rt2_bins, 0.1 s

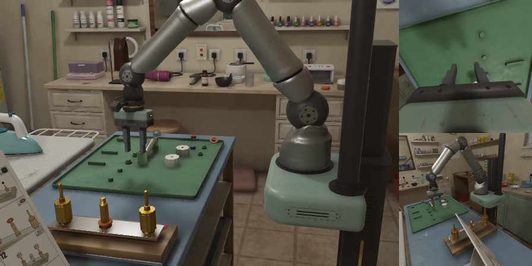R 543 59 90, 0 9 -100, 99 -11 -1, 41. Base. Camera 48 1176 538, 24 -92 -32, -97 -24 -3

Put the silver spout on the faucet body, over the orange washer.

0 131 112 125 129 129 135 160 128 128 128
